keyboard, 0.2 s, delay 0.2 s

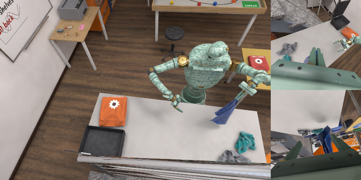R 320 1511 736, 73 58 -36, 44 0 90, 100. L 653 1193 632, -60 68 -42, -60 -3 80, 3. Base. Camera 1766, -8 85 53, 100 9 0

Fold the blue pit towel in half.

R> f2 w1 l1 L> a1 f1 s1 e5 j1 z2
